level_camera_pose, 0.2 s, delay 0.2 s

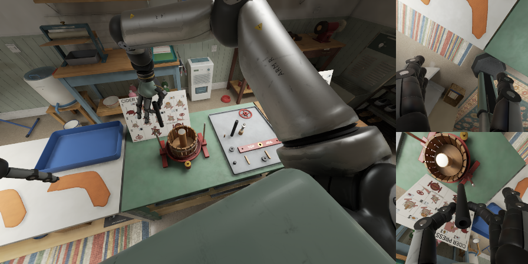R -186 417 455, 0 100 -2, -56 -2 -83, 15, tips 0 -17 144, 23 78 145, 0 15 146, -23 79 145. L -475 376 81, -16 98 -14, 77 21 60, 126, tips 0 76 145, 23 -74 147, 0 -74 147, -23 -74 147. Base. Head -24 52. Camera 1594, 1 79 61, 100 -2 0
R453604364500600498444498417015t500500500i500500500m500500500r500500500 L381594270484598486577521560126t500500500i500500500m500500500r500500500 B500500500 E500500

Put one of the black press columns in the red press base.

R443602357499600498443498418000t500518492m500470485
